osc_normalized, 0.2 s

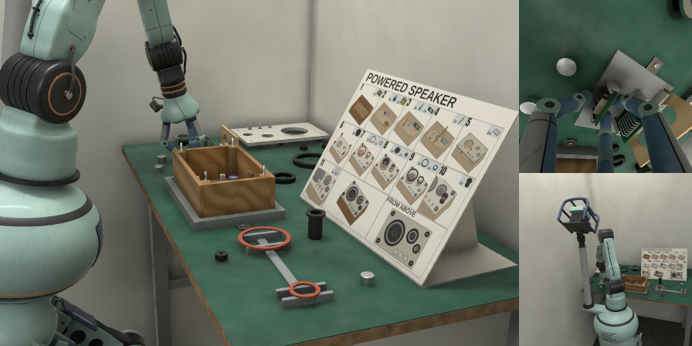R 298 227 30, 23 1 -97, 97 0 23, 28, tips 0 -30 146, 15 9 147, -15 9 147. Base. Camera -62 -1243 481, 33 89 -32, 94 -34 0

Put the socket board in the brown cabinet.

[-0.001, -0.002, -0.001, 0.000, 0.000, 0.000, 0.64, 0.000, 0.019, 0.006, -0.015, -0.009, 0.000, 0.015, -0.009, 0.000, 0.000, 0.000, 0.000]
